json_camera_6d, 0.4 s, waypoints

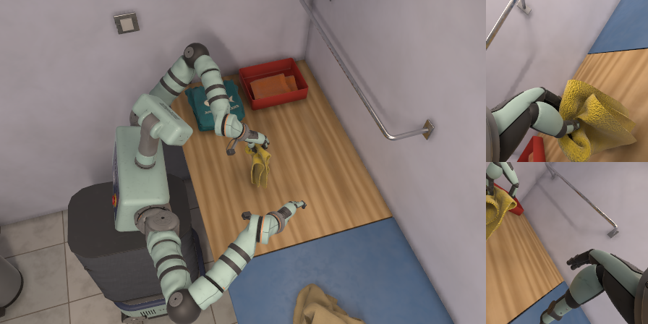R 151 172 1373, 26 35 90, 70 -71 8, 81, tips 12 -10 103, 18 89 104, 3 89 106. L 56 -45 1575, 8 46 88, -99 15 1, 9, tips 16 -30 105, 18 -51 104, 3 -52 104. Base. Camera 2265, 0 -57 -82
{"right": {"position": [0.151, 0.172, 1.373], "rotation": [-0.668, -0.609, 0.428, 0.698, -0.712, 0.076], "gripper": 0.081, "thumb": [0.012, -0.010, 0.103], "index": [0.018, 0.089, 0.104], "middle": [0.003, 0.089, 0.106]}, "left": {"position": [0.056, -0.045, 1.575], "rotation": [0.130, 0.875, -0.466, -0.988, 0.152, 0.010], "gripper": 0.009, "thumb": [0.016, -0.030, 0.105], "index": [0.018, -0.051, 0.104], "middle": [0.003, -0.052, 0.104]}, "base": [0.000, 0.000, 0.000]}

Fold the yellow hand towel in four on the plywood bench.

{"right": {"position": [0.151, 0.172, 1.373], "rotation": [-0.668, -0.609, 0.428, 0.698, -0.712, 0.076], "gripper": 0.081, "thumb": [0.013, -0.010, 0.104], "index": [0.018, 0.088, 0.104], "middle": [0.003, 0.089, 0.105]}, "left": {"position": [0.065, -0.034, 1.595], "rotation": [0.127, 0.873, -0.471, -0.990, 0.137, -0.014], "gripper": 0.000, "thumb": [0.016, -0.054, 0.094], "index": [0.017, -0.038, 0.099], "middle": [0.004, -0.045, 0.102]}, "base": [0.000, 0.000, 0.000]}
